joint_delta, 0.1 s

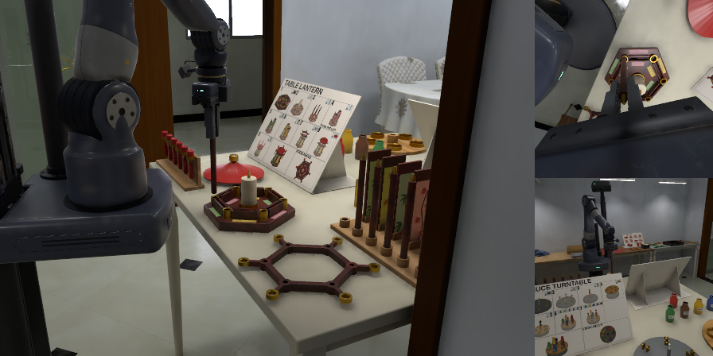R joints -46 16 115 0 50 74, 272 221 210, -1 0 -100, 47 88 -1, 13. Torso joints 541. Base. Camera 216 -892 483, 16 93 -33, 99 -16 1

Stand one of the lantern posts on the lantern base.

R500503502500495500494 B500500500
